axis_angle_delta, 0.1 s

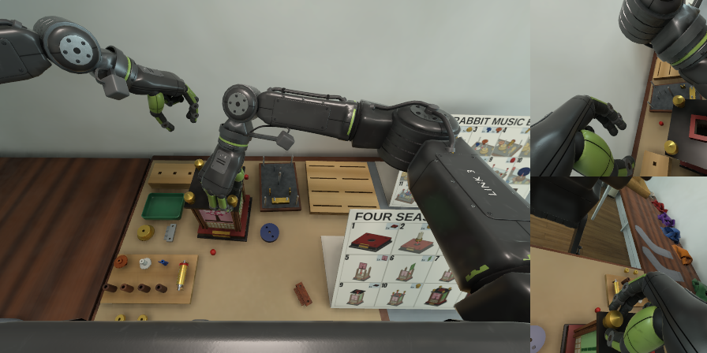R 355 83 213, 1 -1 -100, -85 53 -1, 19, tips 14 27 124, 24 63 125, 6 60 125, -10 40 65, -21 39 59. L 500 197 322, 1 -2 -100, -64 77 -2, 37, tips 15 -21 124, 24 -73 126, 6 -72 125, -10 -41 66, -21 -39 60. Base. Head 0 55. Camera 97 4 680, 57 0 -82, 0 -100 0

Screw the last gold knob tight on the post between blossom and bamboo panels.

right position: -0.1 -0.1 0.1; rotation: 0.02 0.00 -1.00 26.0; gripper: 0.4; thumb: 0.2 0.6 -0.1; index: -0.1 -0.3 -0.1; middle: 0.0 -0.2 -0.1; ring: 0.0 0.0 -0.3; little: 0.1 0.0 -0.3
left position: 0.0 -0.1 0.0; rotation: 0.88 -0.39 -0.27 0.1; thumb: 0.0 0.0 0.0; index: 0.0 0.0 0.0; middle: 0.0 0.0 0.0; ring: 0.0 0.0 0.0; little: 0.0 0.0 0.0
base: 0.0 0.0 0.0
head: -0.2 -0.1
